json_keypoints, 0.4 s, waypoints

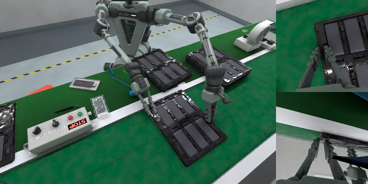R 754 335 24, 60 61 -52, -71 70 -1, 16. L 706 627 20, 27 27 -92, 71 -70 0, 16. Camera 1167 370 631, -63 -16 -76, -28 96 2
{"right": {"points": [681.8, 262.6, 86.2, 766.7, 322.5, 23.7, 740.9, 348.0, 23.5]}, "left": {"points": [672.7, 593.9, 130.5, 718.4, 614.1, 20.0, 692.7, 639.5, 19.9]}}

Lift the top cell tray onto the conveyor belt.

{"right": {"points": [681.4, 262.5, 85.8, 771.3, 316.6, 22.1, 734.8, 352.7, 22.0]}, "left": {"points": [672.3, 594.9, 130.2, 712.2, 621.0, 19.6, 697.8, 635.1, 19.6]}}
